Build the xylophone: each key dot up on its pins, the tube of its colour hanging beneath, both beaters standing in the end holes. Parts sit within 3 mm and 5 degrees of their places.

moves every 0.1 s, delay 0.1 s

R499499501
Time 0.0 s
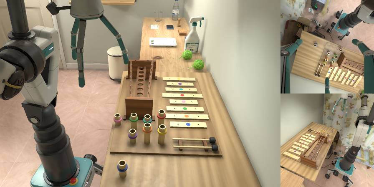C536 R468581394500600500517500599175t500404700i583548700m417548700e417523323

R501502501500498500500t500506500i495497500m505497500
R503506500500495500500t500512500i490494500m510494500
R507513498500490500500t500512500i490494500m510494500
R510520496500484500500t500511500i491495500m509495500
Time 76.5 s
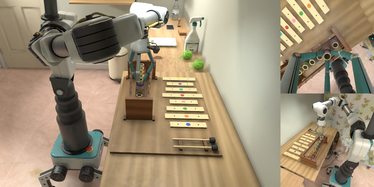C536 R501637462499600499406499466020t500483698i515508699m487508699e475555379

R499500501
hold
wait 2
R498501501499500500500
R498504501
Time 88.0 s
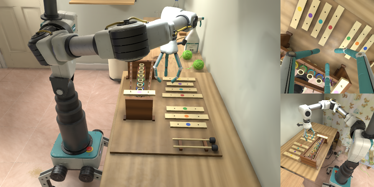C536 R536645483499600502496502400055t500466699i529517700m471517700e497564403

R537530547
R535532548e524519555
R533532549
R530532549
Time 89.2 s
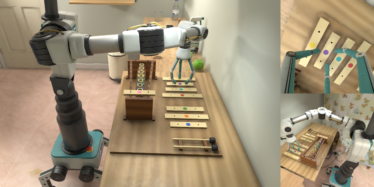C536 R557667514500600500496500400055t500466699i529517700m471517700e509579440

hold
hold
R499505500499499500500
R500512499
R500517500
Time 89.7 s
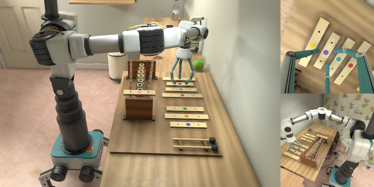C536 R557668514500600500497500400055t500466699i529517700m471517700e509580441

R500516500
R499510501
hold
R499501501
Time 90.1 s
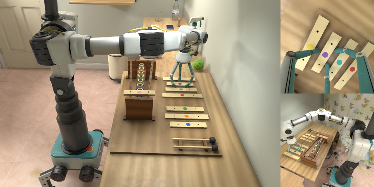C536 R558673514500600500497500400055t500466699i529517700m471517699e510582441

Ri501500500
hold
Ri501501500
Rt500505500i495497500m504497500
Rt500511500i491495500m509494500
Rt500503499i495497499m505497499
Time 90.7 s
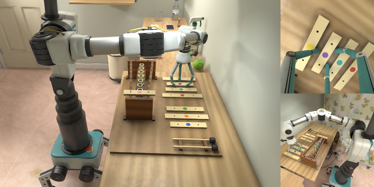C536 R558673514500600500497500400051t500469699i528516699m471517699e510582441

Rt500507498i490494497m511494497
Rt500507498i491494497m509494497
hold
R499494500t500508499i496495499m504495499
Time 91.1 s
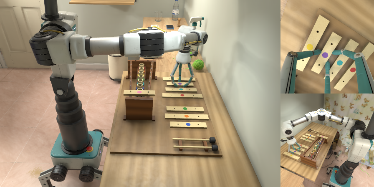C536 R558673514500600500497500400037t500472698i520513698m480513698e510582441

R499485500m503495500
R497471498i495495499m505495499
R495455494
R490445487
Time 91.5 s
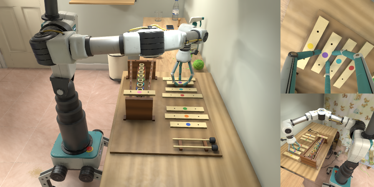C536 R557668514500600500497500400036t500472699i518513698m481513698e509578439

R485442479
R478445471e488467463
R471451465e485468457
R464458461
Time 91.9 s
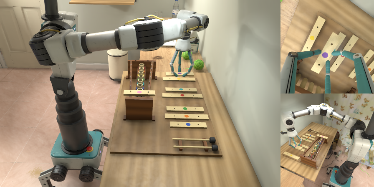C536 R552649506501600500497500400035t500472699i517513698m482513698e505566427

R459466459500499501500
R455473457i497494499
R452479456
R450484457
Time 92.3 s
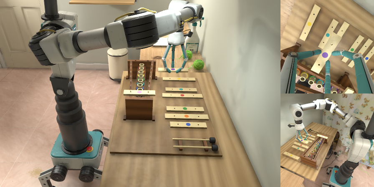C536 R539638491501600500498500400035t500472699i517513698m482513698e498559408

R448489458
R447493459
R446497459m503494498e466500451
R447501460e465503454
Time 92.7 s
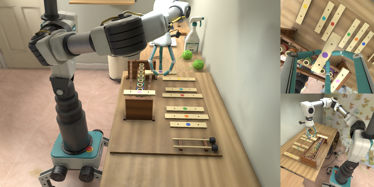C536 R521634476501600500498500400035t500472699i518513698m482513698e487558391

R448504463e464506455
R455508469e469510463
R466509478e476510471
R479508487
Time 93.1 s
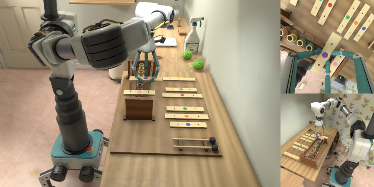C536 R506636464501600500498500400035t500472699i517512698m482512698e478559380

R489504495i498493498m502494499
hold
hold
hold
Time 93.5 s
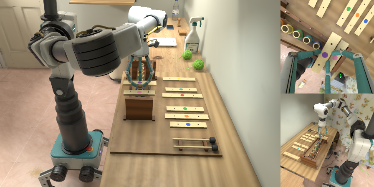C536 R501638460500600500498500400035t500471699i518512698m482512698e475561376

hold
R500499500501500500500
R500500500502501500500
R500500499503501499500
R499501500503501499500
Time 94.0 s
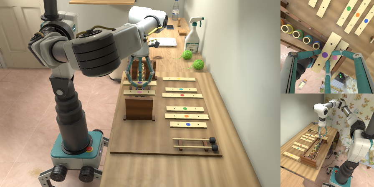C536 R501638460500600501497501400035t500471699i518512698m482512698e474562375

R499503500
R499506501502500500500
R499509501
R499512501
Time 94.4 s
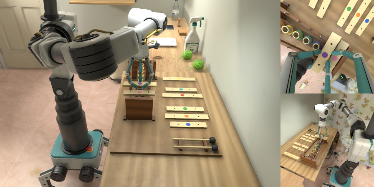C536 R501640460500600504497504400035t500471699i518512698m482512698e473564373

R499509501i498494499m501494499
hold
hold
Ri496496499m504496499
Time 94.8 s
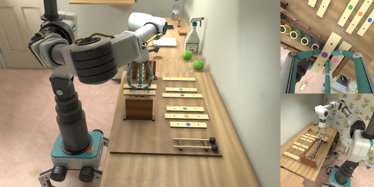C536 R501643460500600505497505400035t500471699i518512698m482512698e473565373

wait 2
R499498501t500507498i497497499m503497499
R499497500t500502499i503500500m497500500
R499496500t500496500i510504501m490504501
R499494501t500495501i512505502m488505502
R500488501t500495501i512505502m488505502
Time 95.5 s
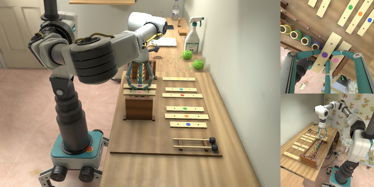C536 R501642460500600505497505400042t500469699i522513698m477513698e473565373

R503482499i509505501m492505501
R516481491t500499500m495503501
R531485483499500500500i500501500m501500500e495498497
R546495475i497499500e497504496
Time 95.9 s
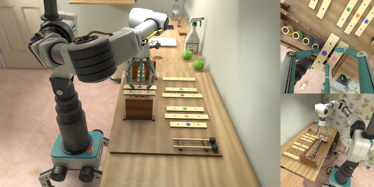C536 R504637458500600505497505400061t500465700i533518700m467518700e472564372

R554505470498500500500e501507498
R557514468e504512499
R557520468498500499500m501500500e508512502
R556525469
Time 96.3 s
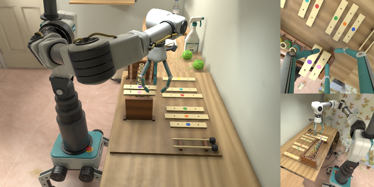C536 R523639448499600503497503400057t500465700i530517700m469517700e474566373

R555527470498500499500
R552532470
R550535472498500499500
R545541475
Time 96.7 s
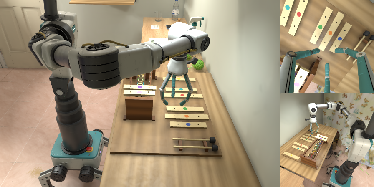C536 R542649437499600502497502400056t500465700i530517700m470518700e479572376

R538543479498500498500e514518510
R524540486
R512531493
R504519498499500499500
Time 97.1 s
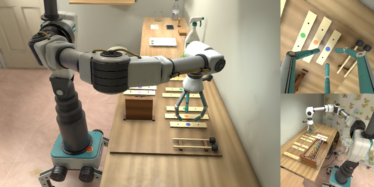C536 R554664430500600500497500400056t500465700i530517700m470517700e483577379

hold
hold
hold
hold
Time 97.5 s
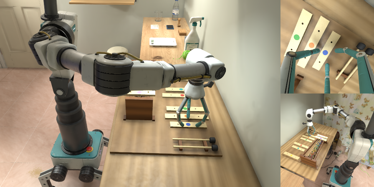C536 R555667430500600500497500400056t500465700i530517700m470517700e483578379

hold
R499504501
R499510502
R499515501
R499515501
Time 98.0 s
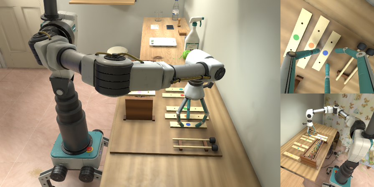C536 R555670430500600500497500400056t500465700i530517700m470517700e484580379

R499510501501500500500
hold
hold
hold
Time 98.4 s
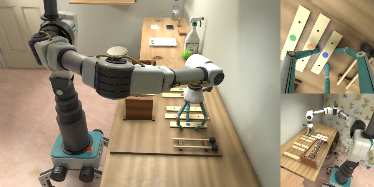C536 R555673430500600500497500400056t500465700i530518700m470518699e484581379

Rt500506500i495497500m505497500
Rt500511500i490494500m510494500
Rt500504499i495497499m505497499
Rt500508498i490494498m511493498
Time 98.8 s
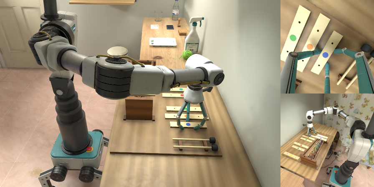C536 R555673430500600501497501400044t500472700i524515700m475515699e484581379

Rt500508497i490494497m509494497
Rt500509498i491494498m508494498
Rt500509498i495494499
Ri498493499m503494499
R498493501
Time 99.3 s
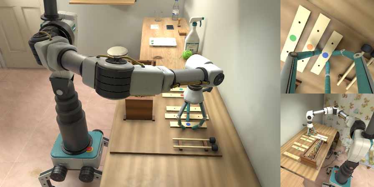C536 R555673430500600501497501400037t500473699i519513698m480514698e484581379

R499484501
R498469504i498492499m502493500
R496454509
R492444517
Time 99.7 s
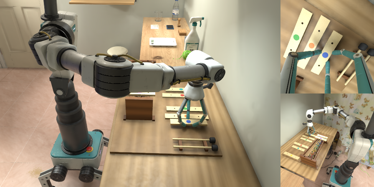C536 R555665431500600501497501400037t500472699i520512699m480513699e483578379

R487439525m501492498e499472505
R479442532
R471448537499500501500i499492498
R462457540
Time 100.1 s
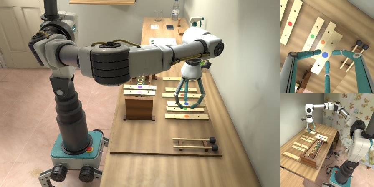C536 R549646440500600500497500400037t500472699i520512699m480512698e482568380

R456465542
R450473542
R445480540
R442487539e496489500
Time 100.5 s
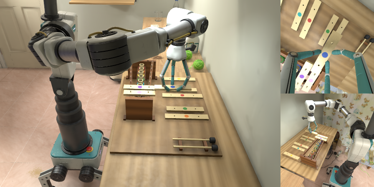C536 R532636454500600500497500400037t500472699i520512698m480512698e482563382

R440493536e497489502
R440498534e498490502
R440503531
R448507526500499501500
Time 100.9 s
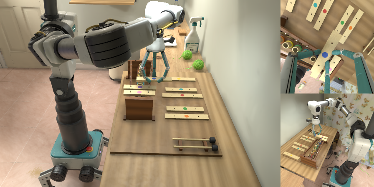C536 R512634466500600500497500400037t500472699i520512698m480512698e481559383

R460510519i499494499m500493499
R475509512
hold
hold
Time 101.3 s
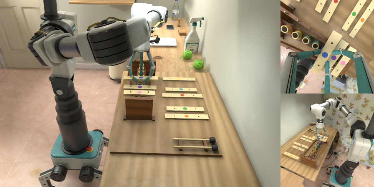C536 R501638470500600499498499400037t500472699i520512698m480512698e483559385

hold
hold
R499500500502501500500
R499501500503501500500
R499504500504501500500
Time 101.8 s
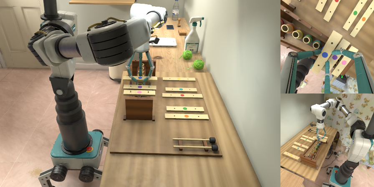C536 R501638471499600501497501400037t500472699i520512698m480512698e482560384

R499507500
R499511501
R499512501
R499509501
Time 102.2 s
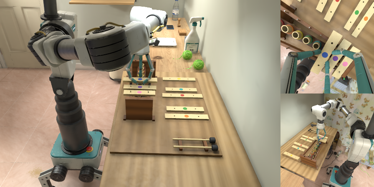C536 R501641470499600504497504400037t500472699i520512698m480512698e482562382

hold
Ri493496498m507496498
hold
hold
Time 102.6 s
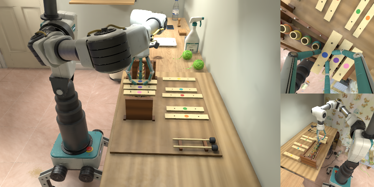C536 R501643471499600504497504400036t500472699i519512698m481512698e482563382

R499498501t500505499i498498499m502498499
R499497501t500499500i501500500m499500500
R499496501t500499500i502500500m498500500
R499494501t500498500i502500500m497500500
R500488501t500498500i503501500m497501500e495494496
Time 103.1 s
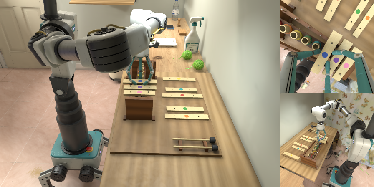C536 R501642471499600504497504400039t500469699i520513698m480513698e482562382

R504482503t500498500i503501500m496501500
R518480510t500496500i507503501m493503501
R534484518t500498500i507503501m494503501
R549493525m495503501
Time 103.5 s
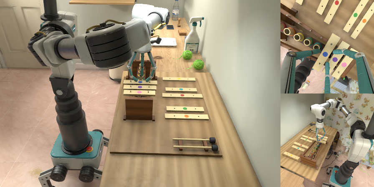C536 R507636473499600504497504400051t500466699i527515699m473516699e484559385

R558502529499500499500i503502501e528501537
R561511530e530506539
R561517531e530510542
R559523531499500499500e528516541
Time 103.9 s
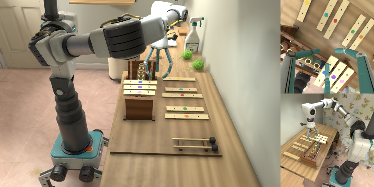C536 R527639483499600503497503400055t500466699i530517699m471517699e494561399

R556529530e527517544
R554534530499500498500e525522544
R550539529499500498500e523526544
R544544527499500498500
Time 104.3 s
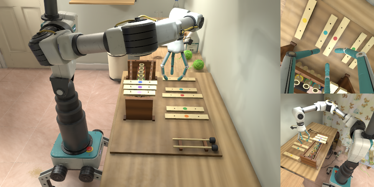C536 R544648492499600502497502400055t500466699i530517700m471517699e501565412

R536547524499500498500
R524542518
R512533511
R504519505
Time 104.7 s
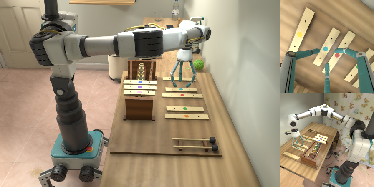C536 R556665500500600500497500400055t500466699i530517700m471517699e507577427

hold
hold
hold
R499499501
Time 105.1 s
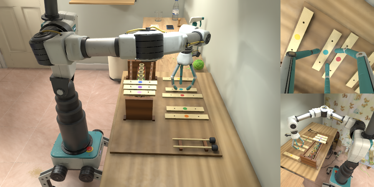C536 R557667500501600501497501400055t500466699i530517700m471517699e508578427

hold
R500502501
R501508501499500500500
R501514501
R500516501
R499513501
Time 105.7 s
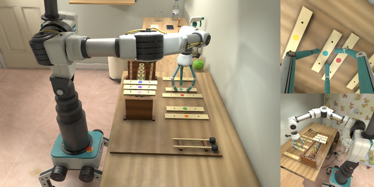C536 R557670500501600500497500400055t500466699i530517700m471517699e508579428

R499507500500499500500
hold
R499501501
hold
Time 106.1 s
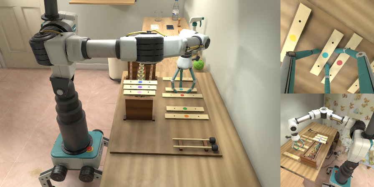C536 R557673500500600500498500400055t500466699i529518699m471517699e508581428

Rm499501501
Rt500502500i498498500m501499501
Rt500508500i493495500m506496500
Rt500501500i498498500m502499500
Rt500505499i493496499m508495499
Rt500508498i489494497m512493497
